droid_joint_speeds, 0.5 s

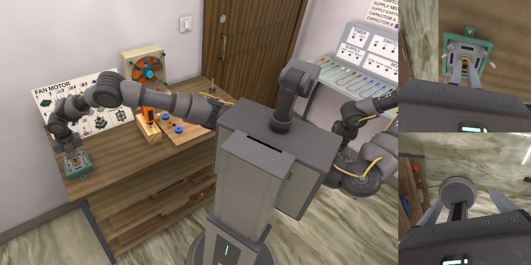R joints 127 15 -133 144 -43 0 -156, 342 -180 914, 0 0 -100, 0 -100 0, 110. L joints 58 135 -140 64 -23 47 -73, -285 758 891, 0 0 -100, 93 -38 0, 14. Torso joints 675. Base. Camera -587 -133 1762, 61 42 -67, 58 -81 2

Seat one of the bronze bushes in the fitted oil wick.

[0.00, 0.00, 0.00, 0.00, 0.00, 0.00, 0.00, 0.00, 0.02, -0.01, -0.02, -0.01, 0.00, -0.01, 0.00, 0.93, 0.000, 0.000, 0.000, 0.000]
